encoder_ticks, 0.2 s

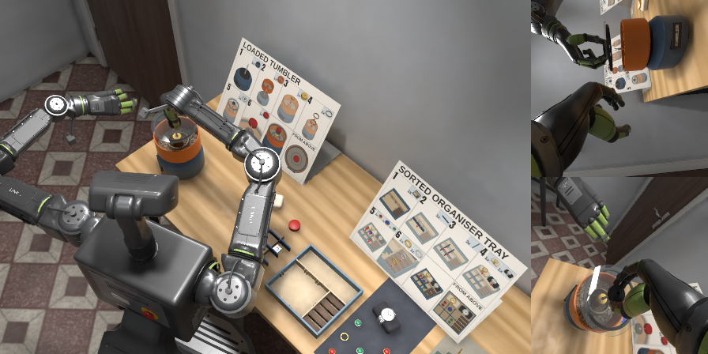R joints 106 -9 -86 68 85 -64 31, 479 225 214, 2 2 -100, 64 76 3, 29, tips 14 24 124, 24 67 125, 6 69 125, -10 43 56, -22 41 51. L joints 94 94 -95 101 150 -35 -124, 502 422 177, 85 -1 -53, -13 97 -22, 37, tips 15 -21 125, 24 -73 126, 6 -73 125, -10 -40 66, -21 -39 59. Torso joints 318. Base. Camera -410 -534 1522, 51 26 -82, 44 -90 -1
3259,1948,1070,2817,3015,1325,2404,29,14,24,124,24,67,125,6,69,125,-10,43,56,-22,41,51,3120,3122,971,3192,3756,1648,634,37,15,-21,125,24,-73,126,6,-73,125,-10,-40,66,-21,-39,59,318,0,0,2048

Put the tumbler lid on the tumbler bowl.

3254,1946,1069,2815,3017,1324,2403,14,15,41,120,23,59,123,6,60,122,-10,43,56,-21,41,51,3120,3122,970,3191,3757,1647,632,37,16,-21,125,24,-72,126,6,-73,125,-10,-40,65,-21,-39,59,318,0,0,2048
